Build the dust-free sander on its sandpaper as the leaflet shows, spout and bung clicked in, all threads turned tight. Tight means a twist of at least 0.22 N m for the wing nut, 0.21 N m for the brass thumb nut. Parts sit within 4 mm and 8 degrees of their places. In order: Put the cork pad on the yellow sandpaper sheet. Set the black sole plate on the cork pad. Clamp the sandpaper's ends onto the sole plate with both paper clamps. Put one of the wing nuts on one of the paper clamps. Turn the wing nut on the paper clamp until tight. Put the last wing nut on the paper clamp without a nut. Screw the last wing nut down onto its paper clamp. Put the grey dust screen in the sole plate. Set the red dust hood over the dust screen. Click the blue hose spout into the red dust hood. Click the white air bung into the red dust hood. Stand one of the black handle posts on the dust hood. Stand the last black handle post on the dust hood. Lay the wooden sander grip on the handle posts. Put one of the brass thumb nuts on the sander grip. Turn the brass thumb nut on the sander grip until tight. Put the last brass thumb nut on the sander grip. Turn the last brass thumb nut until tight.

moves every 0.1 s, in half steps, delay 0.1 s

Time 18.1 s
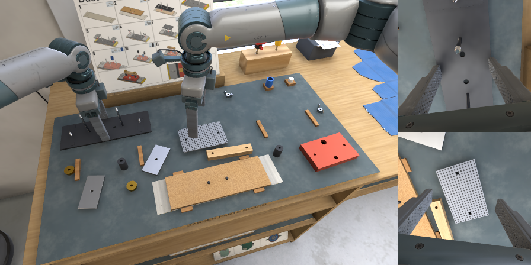C553 R492634361501600499520501598110e577558355 L418654366500600500472500596082e393565287

R479476561504520501500
R488486536504512501500
hold
R500496506
hold
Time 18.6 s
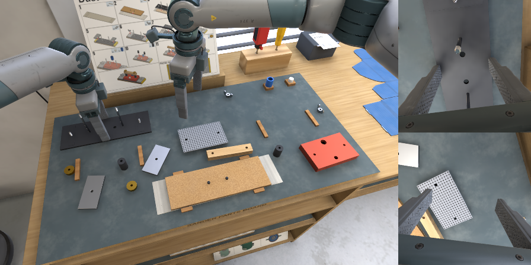C553 R488630372500600500532500595110e571555354 L418654366500600500472500596082e393565287

hold
hold
L502498499500500500528
hold
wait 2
L502496499
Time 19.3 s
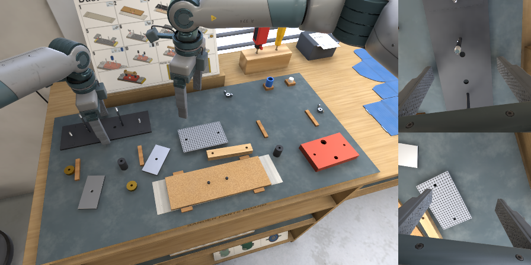C553 R488630372500600500532500595110e571555354 L418654366500600500472500596110e393565288

L502488499
L502480499
L501476498
L501476496
L501482496
Le505494505
